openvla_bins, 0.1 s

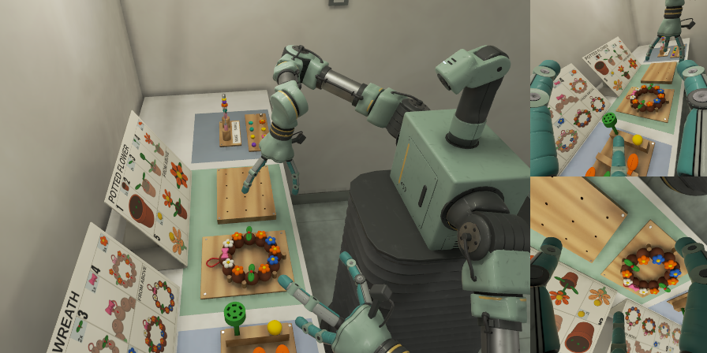R 8 10 1085, -21 78 59, 20 62 -76, 142, tips 0 -80 147, 70 40 146, -70 40 147. L 81 193 675, -59 -45 67, 77 -56 31, 142, tips 0 82 147, 71 -41 147, -71 -41 147. Base. Camera 871, -1 -77 -63

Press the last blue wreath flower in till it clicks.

124 116 135 126 119 139 255 128 127 127 128 128 128 128 128 128 128 128 128 128 128 128 255 128 128 128 128 128 128 128 128 128 128 128 128
